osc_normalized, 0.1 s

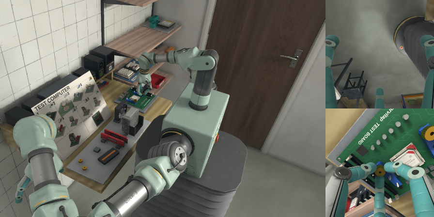R 474 -536 50, 0 0 -100, 96 28 0, 17, tips 0 -16 146, 15 9 146, -15 8 146. L 329 427 307, 0 0 -100, 30 -95 0, 142, tips 0 82 147, 71 -41 147, -71 -41 147. Base. Camera -89 765 1011, 24 -76 -60, -92 -38 12

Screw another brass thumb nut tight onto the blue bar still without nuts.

[-0.001, 0.001, 0.002, 0.000, 0.001, 0.325, 0.77, 0.000, 0.000, 0.000, 0.000, 0.000, 0.000, 0.000, 0.000, 0.000, 0.000, 0.000, 0.000, 0.000, 0.000, 0.000, -1.00, 0.000, 0.000, 0.000, 0.000, 0.000, 0.000, 0.000, 0.000, 0.000, 0.000, 0.000, 0.000]
